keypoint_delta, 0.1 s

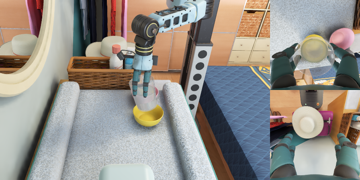R -67 272 1381, 0 100 0, 6 0 -100, 112, tips 19 -66 131, 19 66 131, -19 66 131, -19 -66 131. L 49 489 740, 2 100 -1, 16 0 99, 72, tips 20 41 131, 19 -47 131, -19 -48 132, -19 43 131. Camera 1491, 3 57 82, 100 -5 0

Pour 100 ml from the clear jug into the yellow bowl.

R500500501500500499500500499 L533506487553496465527496504t499466492i500552486m500555485r500446481
